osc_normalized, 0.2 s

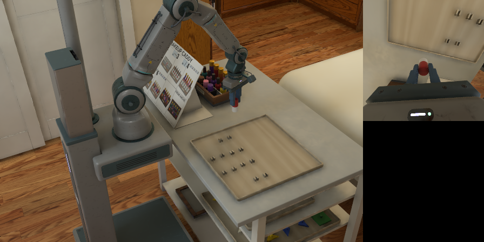R 523 -20 121, 0 0 -100, -95 -32 0, 25. Camera -311 -1345 1161, 33 74 -59, 90 -44 -5

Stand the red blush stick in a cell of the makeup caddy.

[0.038, 0.293, 0.024, 0.004, -0.008, 0.192, 1.00]
